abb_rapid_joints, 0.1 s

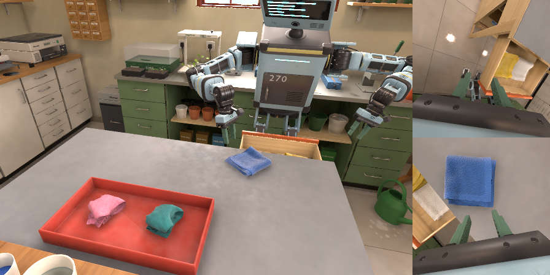R joints 90 46 -68 92 78 -82 -24, 563 -245 904, 12 21 -97, 91 -42 3, 47. L joints 123 93 -119 132 -92 57 -133, 335 339 884, 13 -35 -93, 16 -92 36, 46. Torso joints 437. Base. Camera 1543 -146 1476, -85 -18 -50, -22 98 2
T_ROB_R: MoveAbsJ [90.2,45.9,-67.6,91.7,78.5,-82.4,-23.6], vmax, fine, tool0;
T_ROB_R: g_MoveTo 47.4;
T_ROB_L: MoveAbsJ [122.6,92.6,-118.9,132.4,-91.8,57.3,-132.9], vmax, fine, tool0;
T_ROB_L: g_MoveTo 45.8;
Set_torso [436.6];
Set_base [0.0,0.0,0.0];

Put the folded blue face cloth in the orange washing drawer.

T_ROB_R: MoveAbsJ [91.0,45.4,-69.0,92.1,77.6,-82.3,-29.2], vmax, fine, tool0;
T_ROB_L: MoveAbsJ [122.7,92.7,-118.8,132.5,-91.7,57.5,-132.9], vmax, fine, tool0;
Set_base [0.0,-0.1,0.0];
